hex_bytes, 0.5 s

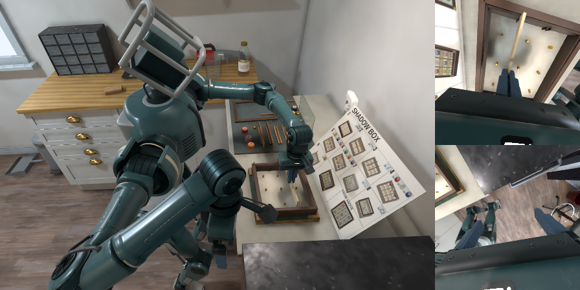R -7 524 285, 0 100 1, -17 1 -99, 110. L 235 743 624, -1 100 -2, -100 -1 -2, 3. Base. Camera 834, -3 67 74, 100 5 0

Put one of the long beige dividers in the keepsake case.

8008008008008008000007F980482A80B7C3801FF4800800800
